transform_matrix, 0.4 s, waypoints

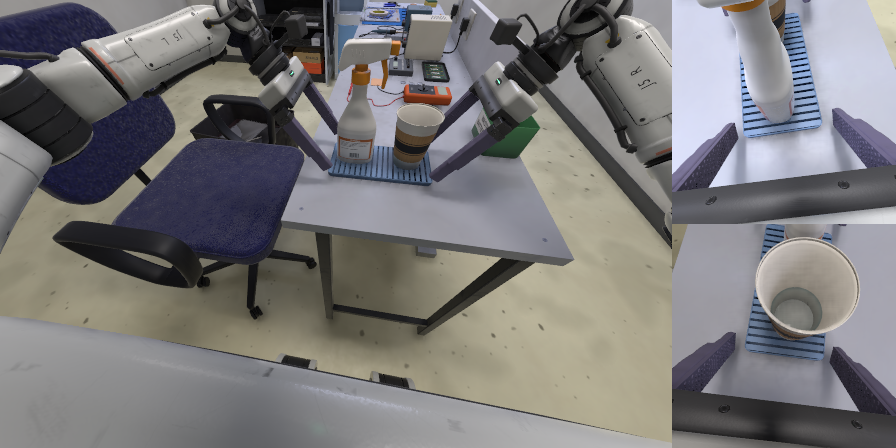R 587 -130 796, 0 49 -87, 100 0 0, 128. L 584 97 796, 0 -59 -81, -100 0 0, 128. Camera 143 12 1093, 59 10 -80, 16 -99 0
right matrix: -0.004 1.000 -0.001 0.587 0.873 0.004 0.488 -0.130 0.488 0.001 -0.873 0.796; gripper: 0.128
left matrix: -0.003 -1.000 -0.004 0.584 -0.811 0.005 -0.586 0.097 0.586 0.001 -0.811 0.796; gripper: 0.128

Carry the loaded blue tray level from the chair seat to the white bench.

right matrix: -0.005 1.000 -0.002 0.557 0.873 0.005 0.488 -0.163 0.488 0.001 -0.873 0.871
left matrix: -0.003 -1.000 -0.004 0.556 -0.811 0.005 -0.585 0.145 0.585 0.001 -0.811 0.850
